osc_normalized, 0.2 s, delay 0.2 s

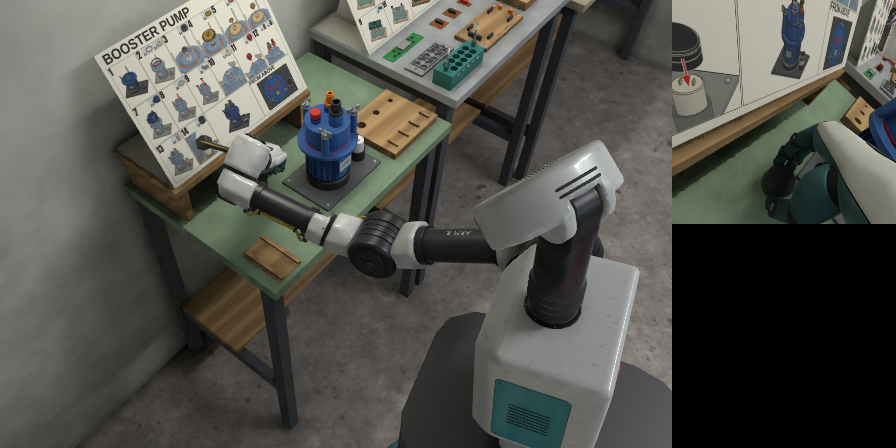R 688 -326 825, 12 -1 -99, 15 -99 2, 30, tips 15 24 124, 24 69 126, 7 68 125, -10 41 59, -21 40 54. Base. Camera 96 511 1898, 27 -57 -77, -90 -43 0

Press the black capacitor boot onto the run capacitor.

[-0.025, -0.065, 0.254, -0.099, 0.035, 0.185, 0.69, 0.000, 0.000, 0.000, 0.000, 0.000, 0.000, 0.000, 0.000, 0.000, 0.000, 0.000, 0.000, -0.003, 0.004, -0.006, 0.000, 0.000, 0.000]
